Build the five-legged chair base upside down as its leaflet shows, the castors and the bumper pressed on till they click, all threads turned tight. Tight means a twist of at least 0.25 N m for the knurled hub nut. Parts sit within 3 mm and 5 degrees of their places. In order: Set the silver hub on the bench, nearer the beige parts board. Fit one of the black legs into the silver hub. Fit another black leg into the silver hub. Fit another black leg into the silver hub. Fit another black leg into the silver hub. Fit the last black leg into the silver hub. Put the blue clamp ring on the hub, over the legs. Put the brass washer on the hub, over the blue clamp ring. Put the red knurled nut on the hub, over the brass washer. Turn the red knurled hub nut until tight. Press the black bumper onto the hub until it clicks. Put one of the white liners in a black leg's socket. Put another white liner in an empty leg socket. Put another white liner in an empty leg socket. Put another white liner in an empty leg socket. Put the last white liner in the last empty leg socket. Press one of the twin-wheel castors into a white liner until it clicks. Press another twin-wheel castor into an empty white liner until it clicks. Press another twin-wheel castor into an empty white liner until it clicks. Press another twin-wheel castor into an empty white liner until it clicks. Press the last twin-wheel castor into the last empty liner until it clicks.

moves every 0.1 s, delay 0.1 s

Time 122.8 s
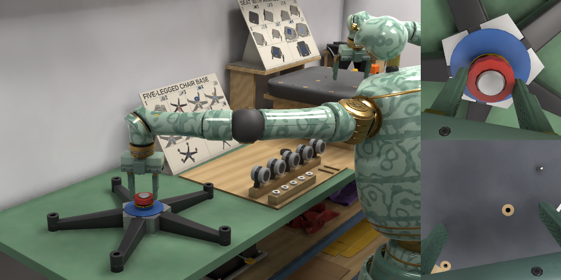C519 R635620793498597522599500510110e707582782 L458667623500600500599500487053e526606599

hold
L500502500500512500500
L500502500500525501500
L500503500500538501500
L500503499500548501500
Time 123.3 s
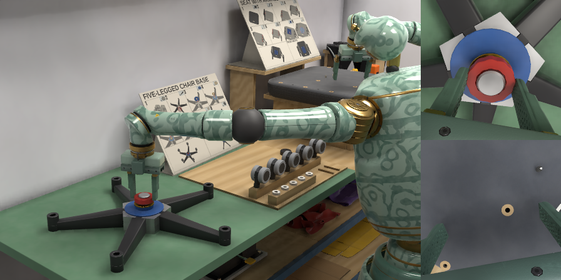C519 R635621793498597522599500510110e707582782 L458667623501600500593499464053e526607599

L500503499500553501500
L500503499500552501500
L501502500501552501500
L501502500501553502500e501501495
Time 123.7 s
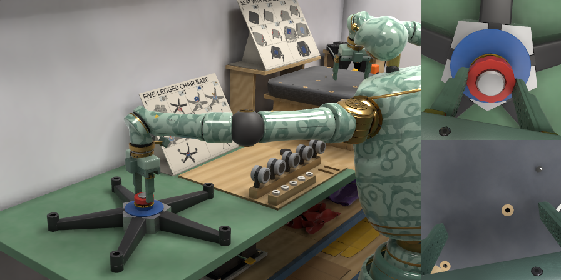C519 R635621793498597522599500510110e707582782 L458668623501600500542499409053e526608599

L500502499501553502500
L500502499501553501500
L500502499501553501500
L500502499501553501500
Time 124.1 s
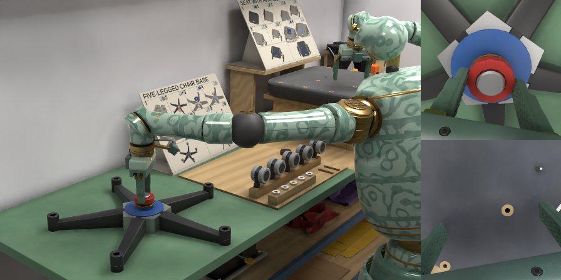C519 R635621793497597522599500510110e707582782 L458668623500600500466500406053e526609598

L501502499500553501500
L500502499500553501500e500500499
L500502499500553501500
L500502499500553501500
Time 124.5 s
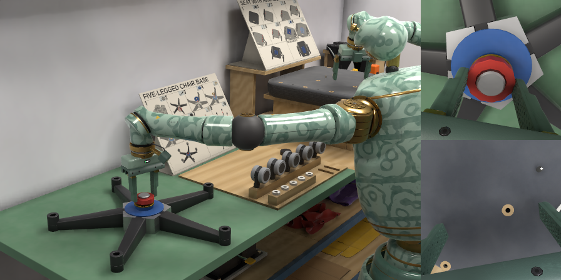C519 R635620793497597522599500510110e707582782 L458668623500600500406500466053e526610598

L500502499500553501500
L500502499500553501500
L500502499500553501500
L500502499500553502500
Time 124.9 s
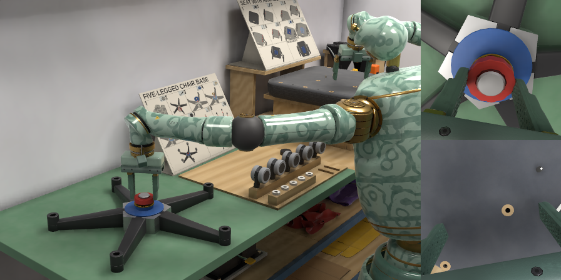C519 R635621793498597522599500510110e707582782 L458668623501600500406501533053e526611599

L500502499500553502500
L500502499501553502500e501500496
L500502499501552502500
L500502499501551502500
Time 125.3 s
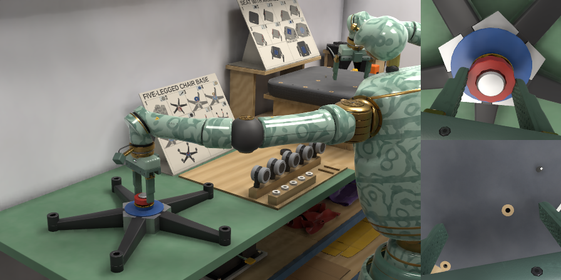C519 R635621793498597522599500510110e707582782 L458668623501600499456501590053e526612599

L500502499501544501500
L500502499501533501500
L500502499501518501500
hold
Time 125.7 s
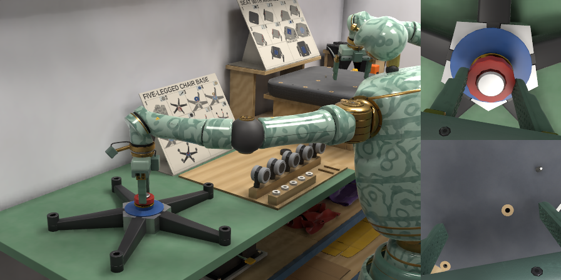C519 R635621793497597522599500510110e707582782 L458668623501600499511501599053e526612598

hold
L500502499501500500513
hold
hold
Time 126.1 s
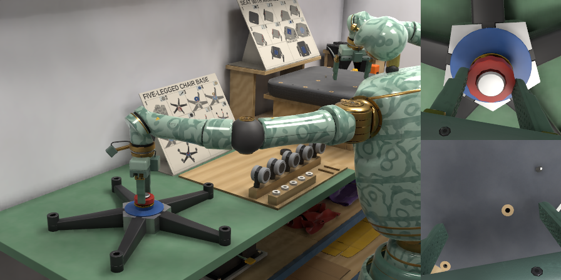C519 R635621793498597522599500510110e707582782 L458668623501600499513501599066e526613598

hold
L501499500501498501500
L500500500500488500500
L500501499500476500500
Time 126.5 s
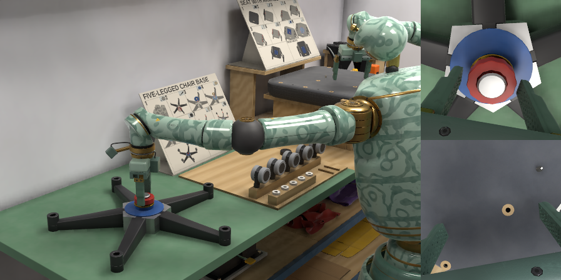C519 R635620793498597522599500510110e707582782 L458669623500600500510500599066e526613598

L500501500500463500500
L501500500500453500500
L500500500500448499500e500495502
L500500499500447499500
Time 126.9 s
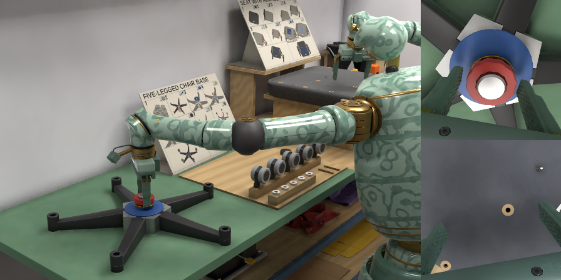C519 R635620793498597522599500510110e707582782 L458669623500600500454500589066e526612598

L500499500501447500500
L501499500500448500500
L501499500500448499500
L500500500500447499500
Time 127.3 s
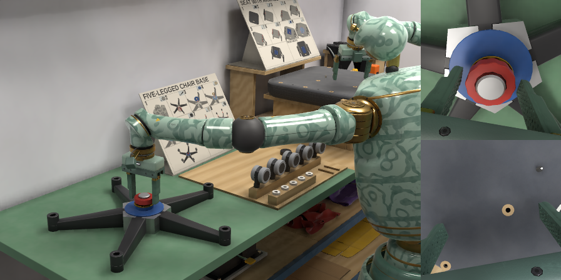C519 R635620792498597522599500510110e707582782 L458669623500600500405500530066e526611598

L500500499500448499500
L501499500501448500500e499495499
L501499500501448500500
L501499500500448499500
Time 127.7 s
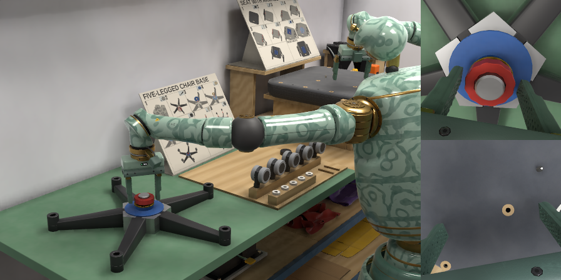C519 R635621793498597522599500510110e707582782 L458669623500600500411500454066e526610598

L500500499500448499500
L500500500500448499500
L501499500500448499500
L501499500500448500500e501495499
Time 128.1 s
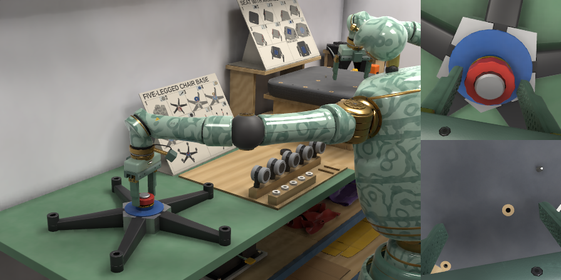C519 R635620793498597522599500510110e707582782 L458669623500600500469500405066e526610598

L500500500500447500500
L500499500501448499500
L500499500501447499500
L501500500500447500500
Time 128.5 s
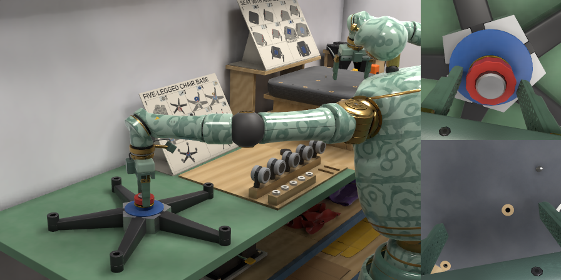C519 R635621793498597522599500510110e707582782 L457669623500600500544500410066e526608598

L501500500500448500500
L501499499500450499500e500496501
L500499499500457499500
L500499500500468500500
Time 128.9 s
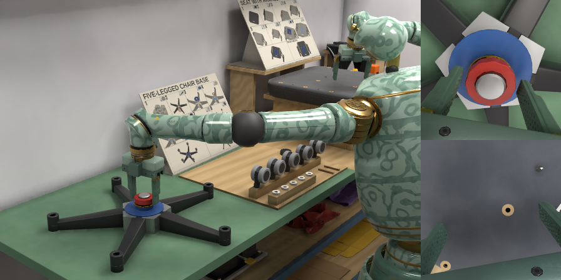C519 R635621793498597522599500510110e707582782 L458669623501600500594499465066e526607599

L501500500500482500500
hold
L500499500
hold
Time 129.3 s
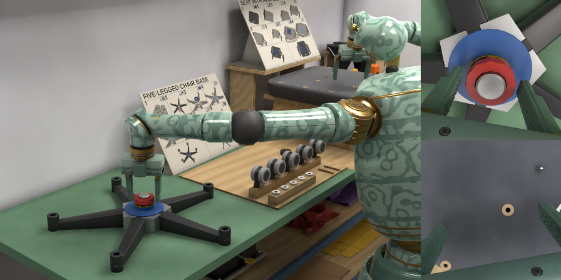C519 R635620793498597522599500510110e707582782 L458669623501600500599499487066e526607599

hold
L501500499500500500460
L501500499500500500460
L500499500500500500460
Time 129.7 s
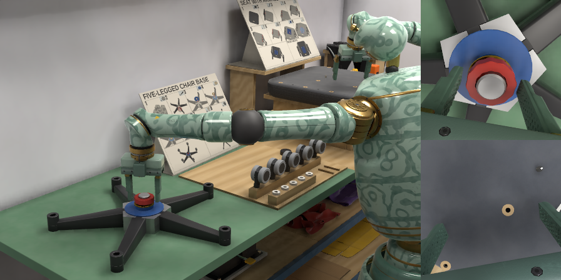C519 R635620793498597522599500510110e707582782 L458669623501600500599499487053e526607599

L500499500500500500490
L500500500501502501490
L500501500500512501490
L500502500500524500500
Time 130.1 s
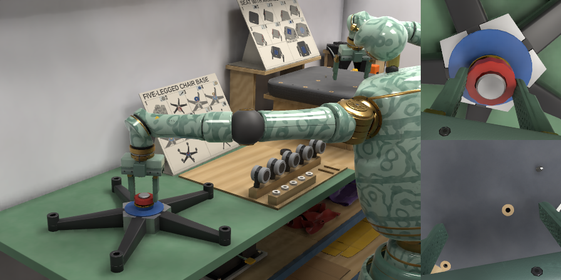C519 R635620793498597522599500510110e707582782 L458669623500600500599500484053e526607599

L500503499500538501500
L500503499500548501500
L500503499500552501500e501501498
L500503499500553501500
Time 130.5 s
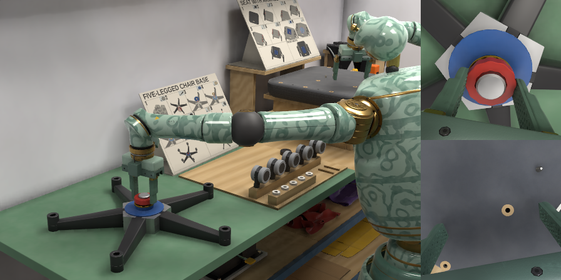C519 R635621793498597522599500510110e707582782 L458669623501600500573499432053e525608599

L500502499501552501500
L500502499501553502500
L500502499501553502500
L500502499501553501500
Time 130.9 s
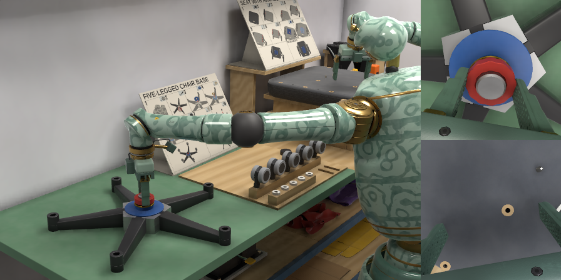C519 R635621793498597522599500510110e707582782 L458669623501600499504499400053e525609599

L500502499501553501500
L500502499501554501500e502500497
L500502499501553501500
L500502499501552501500
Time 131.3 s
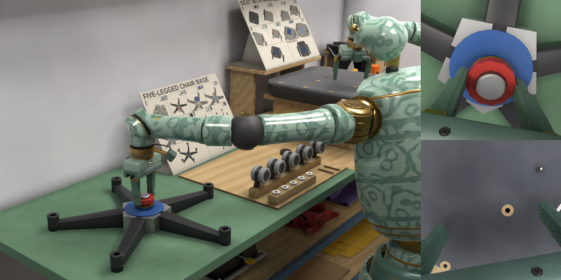C519 R635620793497597522599500510110e707582782 L458669623501600499433500426053e525610599

L500502499502553501500
L500502499502553501500
L500502499501553501500
L500502499501554501500
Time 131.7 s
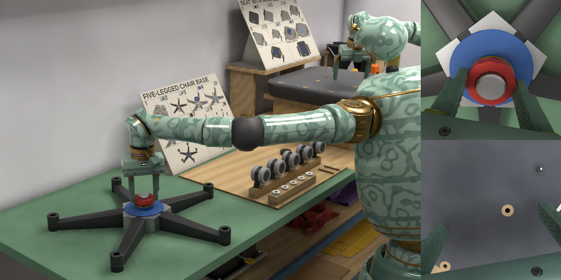C519 R635621793498597522599500510110e707582782 L458670623501600499400500494053e526611598

L500502499501554501500e500501498
L500502499501553501500
L500502499501552501500
L500502499501553501500
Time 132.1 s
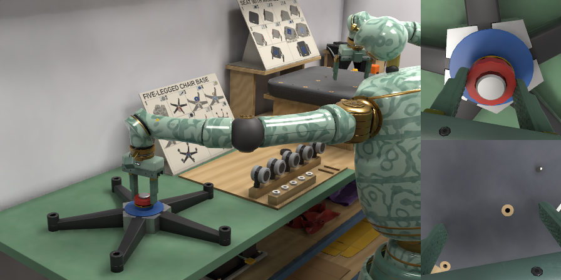C519 R635621793497597522599500510110e707582782 L458670623501600499425501566053e526612598

L500502499501553501500
L500502499501552501500
L500502499501544501500e500500498
L500502499501533501500
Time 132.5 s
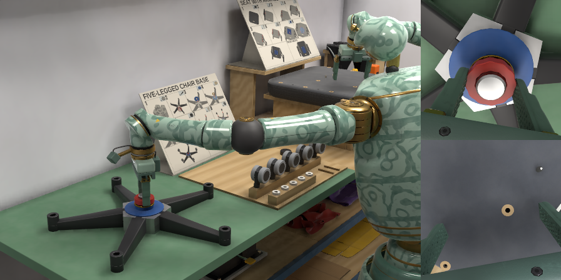C519 R635621793497597522599500510110e707582782 L458670623501600499490501600053e526613598

L500502499501519501500
hold
hold
L500502499501500500513
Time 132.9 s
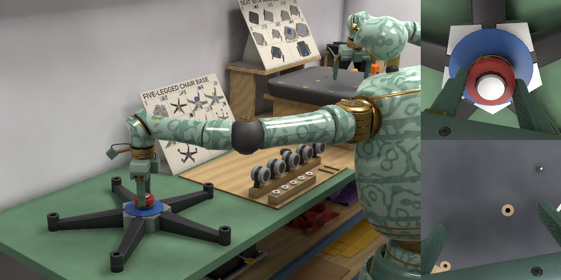C519 R635621793498597522599500510110e707582782 L458670623501600499513501599053e526613598

hold
hold
L500499500501500501500
L500498500501498501500
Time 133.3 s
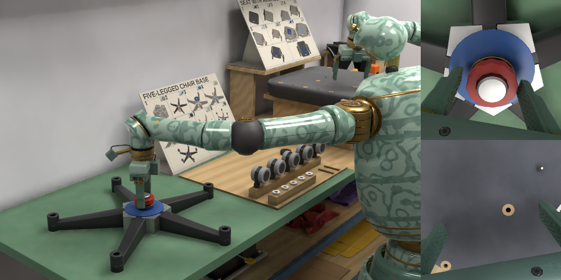C519 R635620792498597522599500510110e707582782 L458670623501600500513500599066e526613598

L500498499500488500500
L500497499500476500500
L501498500500463500500
L501499500500453499500
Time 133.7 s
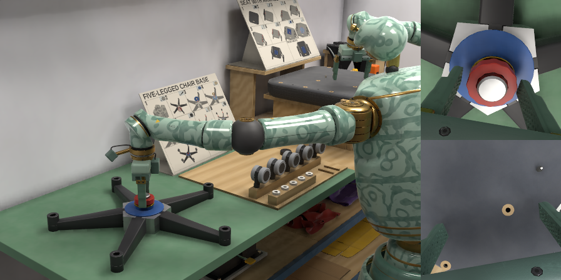C519 R635620793498597522599500510110e707582782 L457670623500600500488500599066e526613597

L500499500500448499500
L500499500500447500500e500495500
L501500500500447500500
L501499499501449499500
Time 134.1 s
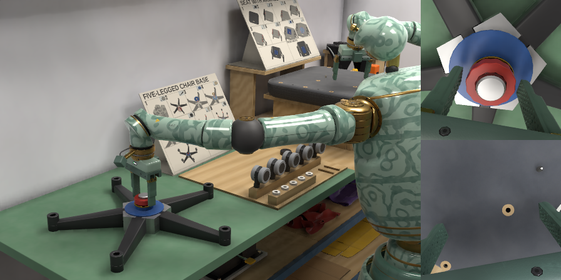C519 R635620793498597522599500510110e707582782 L458669623500600500423500564066e526611598

L500500499501448499500
L500500500500447499500
L501499500500447499500
L501499500500448499500
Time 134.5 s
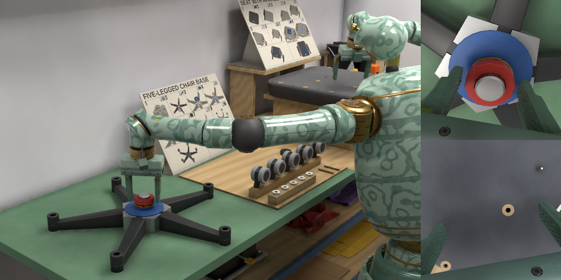C519 R635621793498597522599500510110e707582782 L458670623500600500400500491066e526611598

L500499500500448500500e500495500
L500500500500448500500
L501499500500447499500
L501499499500448499500
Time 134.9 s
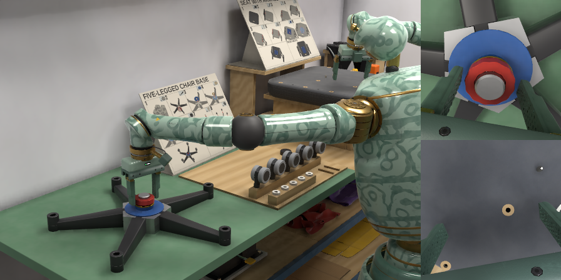C519 R635621793498597522599500510110e707582782 L458670623500600500435500424066e526610598

L500499500500447499500
L500500500501448500500
L501500500501448500500e499495499
L501500499500448499500
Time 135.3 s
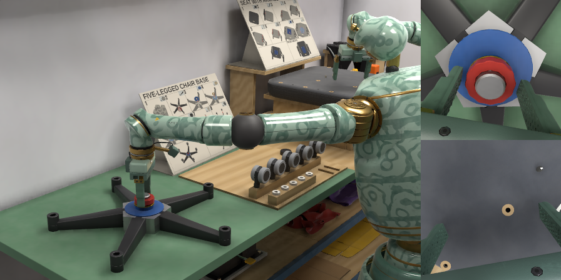C519 R635621793498597522599500510110e707582782 L458670623500600500507500400066e526609598

L500499500500448499500
L500499500500448500500
L501499500500448500500
L501499500501449499500
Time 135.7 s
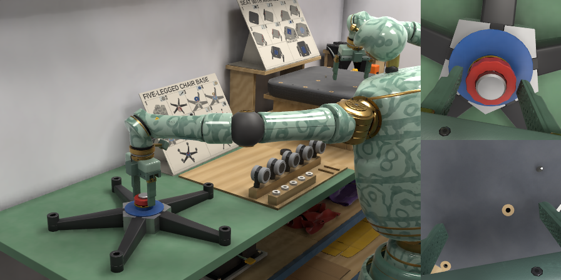C519 R635620793498597522599500510110e707582782 L458669623500600500575500434066e526608598

L500499500501457500500
L500500500500468500500
L501500499500483500500
hold
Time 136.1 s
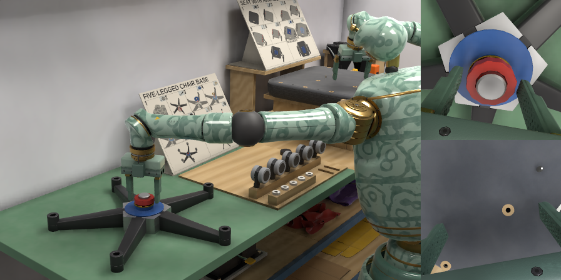C519 R635620793498597522599500510110e707582782 L458670623500600500599500485066e526608598

L500499500
L500499500500500500500
hold
L500500499500500500460
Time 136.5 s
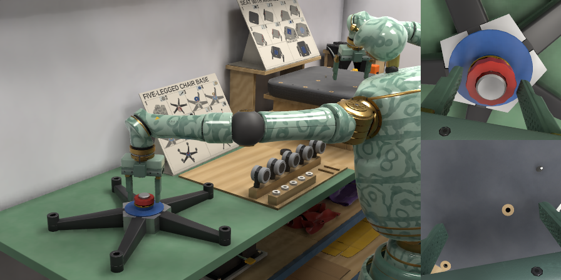C519 R635621793498597522599500510110e707582782 L458669623500600500599500487066e526608598

L500499500500500500460
L501499500500500500460
L500499500500500500490
L500499500500502500490
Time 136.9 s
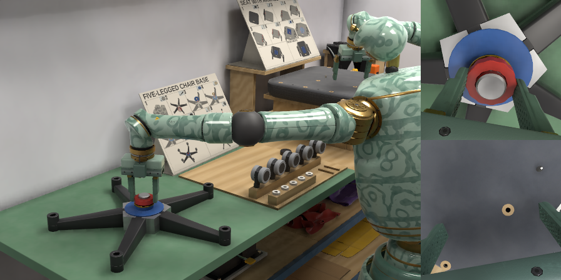C519 R635620792498597522599500510110e707582782 L458670623500600500599500487053e526608598

L500501500500512500490e501498501
L501502500500525500500
L501502500500538500500
L501502500500548501500
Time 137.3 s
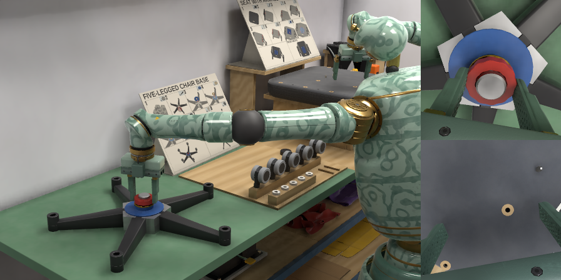C519 R635620793498597522599500510110e707582782 L457670623500600500593500463053e526608599

L501502500500551501500
L501502500500552501500
L501502500500553501500
L501502500500553502500e500500497
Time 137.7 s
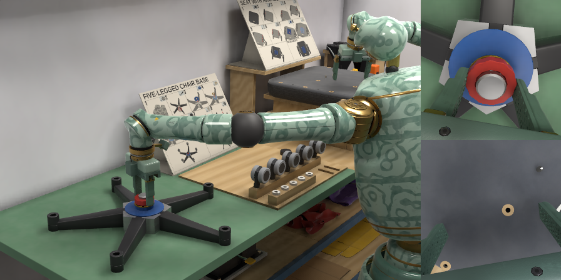C519 R635621793498597522599500510110e707582782 L457670623501600500542499409053e525609599

L501502499500553502500
L501502499501553501500
L501502499501553501500
L501502499501553501500
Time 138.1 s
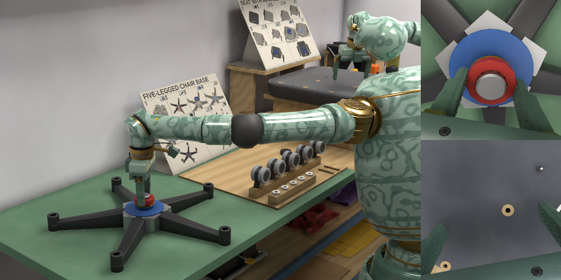C519 R635621793498597522599500510110e707582782 L457670623501600499466500406053e525610599

L501502499501552501500
L501502498501553501500
L501502498501553501500
L500502498501553501500e502500497
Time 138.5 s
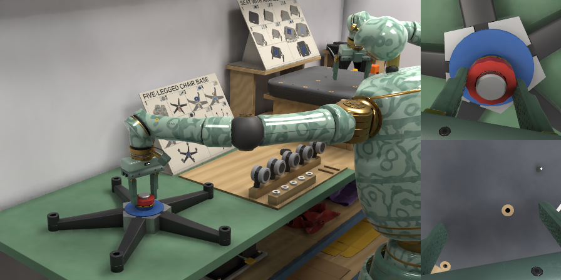C519 R635621793498597522599500510110e707582782 L458670623501600499410500457053e526611599

L500502498501553501500
L500502498501553501500
L500502498501552501500
L500502498501552501500
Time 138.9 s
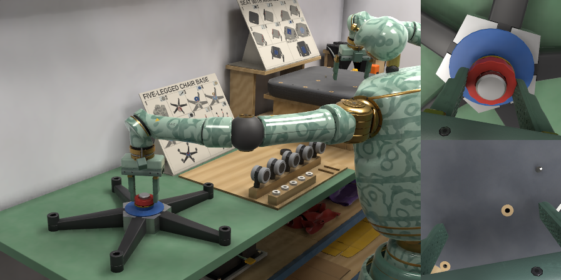C519 R635621793497597522599500510110e707582782 L458670623501600499406501533053e526612599

L499502498501553501500
L499502498501553501500
L499502498501553501500e502500497
L499502498501551501500
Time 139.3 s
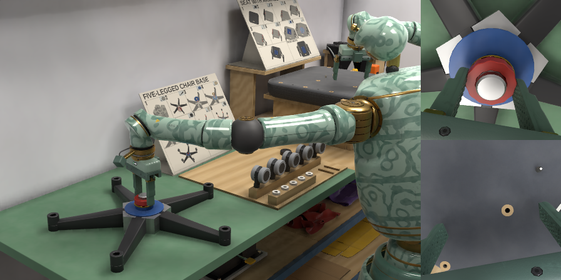C519 R635621793497597522599500510110e707582782 L458670623501600499456501590053e525612599

L499502498501543501500
L499502499502533501500
L499502499502518501500
hold
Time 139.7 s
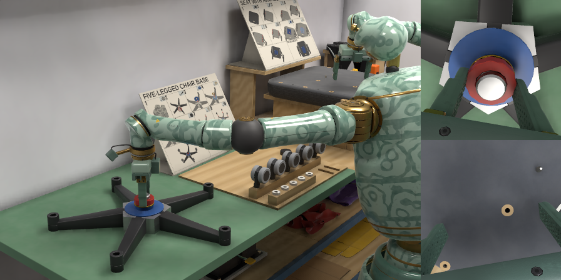C519 R635621793497597522599500510110e707582782 L458670623501600499511501599053e526613599

hold
L499502499502500501513
hold
hold
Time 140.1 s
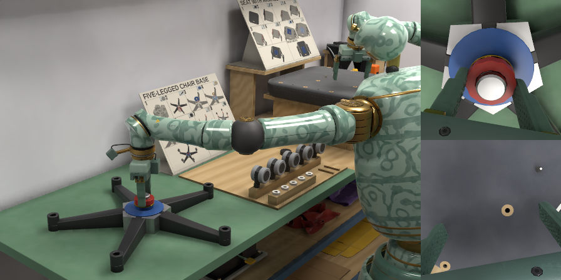C519 R635621793498597522599500510110e707582782 L458670623501600499513501599066e526613598

hold
L501498500500498500500
L501497500500488500500
L500497500500476500500
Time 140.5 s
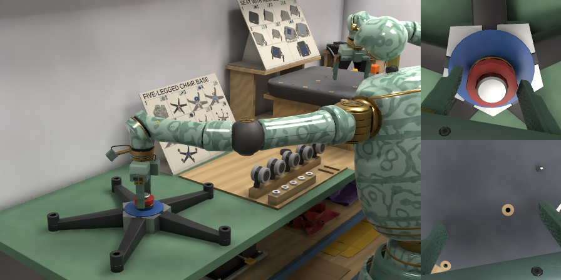C519 R635620793498597522599500510110e707582782 L458670623500600500506500600066e526613598

L500498499500463500500
L500499499501453500500
L501499500501448500500e499495499
L501499500500447499500
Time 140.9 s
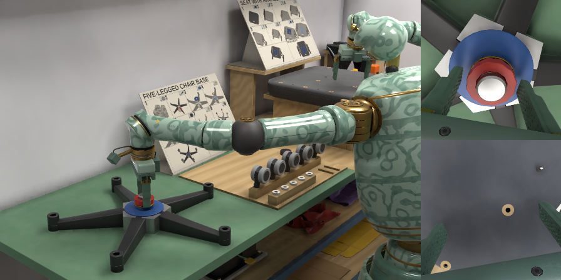C519 R635621793498597522599500510110e707582782 L457670623500600500453500588066e526612597

L500499500500448499500
L500500499500448499500
L501500499500447499500
L501500500500447499500
